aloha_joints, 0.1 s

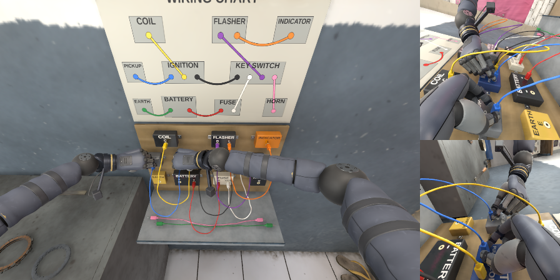R joints 72 17 -93 81 61 -18 -31, 612 113 231, 63 23 -74, -11 97 21, 0, tips 18 38 123, 17 59 125, 7 45 63, -10 43 56, -22 42 51. L joints 51 55 -63 79 -39 42 58, 612 230 231, 61 -36 -71, 10 92 -38, 0, tips 18 -37 124, 16 -57 126, 6 -45 63, -10 -43 56, -22 -41 51. Torso joints 818. Base. Head 0 39. Camera 126 0 742, 79 -1 -62, -1 -100 0
[0.882, 0.965, -1.094, 1.383, -0.677, 0.741, 1.015, 0.00, 0.018, -0.037, 0.124, 0.016, -0.057, 0.126, 0.006, -0.045, 0.063, -0.010, -0.043, 0.056, -0.022, -0.041, 0.051, 1.263, 0.300, -1.618, 1.410, 1.065, -0.318, -0.533, 0.00, 0.018, 0.038, 0.123, 0.017, 0.059, 0.125, 0.007, 0.045, 0.063, -0.010, 0.043, 0.056, -0.022, 0.042, 0.051, 0.818, 0.000, 0.000, 0.000, -0.008, 0.672]

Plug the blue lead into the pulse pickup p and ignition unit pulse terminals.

[0.885, 0.965, -1.091, 1.380, -0.678, 0.734, 1.013, 0.00, 0.018, -0.067, 0.110, 0.022, -0.027, 0.110, 0.006, -0.045, 0.063, -0.010, -0.043, 0.056, -0.022, -0.042, 0.052, 1.266, 0.304, -1.615, 1.403, 1.061, -0.318, -0.535, 0.00, 0.018, 0.065, 0.111, 0.021, 0.031, 0.111, 0.007, 0.045, 0.064, -0.011, 0.043, 0.056, -0.022, 0.042, 0.051, 0.818, 0.000, 0.000, 0.000, -0.008, 0.673]
